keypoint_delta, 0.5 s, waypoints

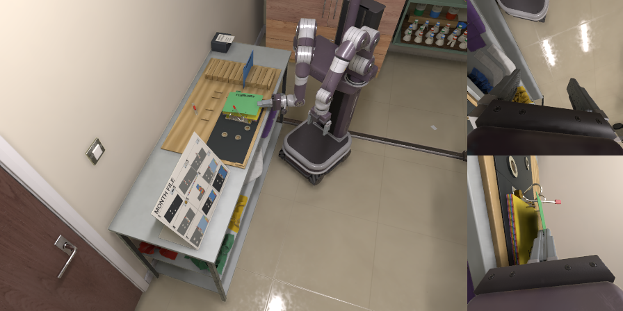R 58 1407 1360, -100 7 -3, -7 -99 -9, 1. L 351 1369 1142, 0 100 0, 65 0 -76, 94. Base. Camera 1482, -5 81 58, 100 6 0

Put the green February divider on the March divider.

R500519500500496499500504499 L500500500500500500500500500 B500500500
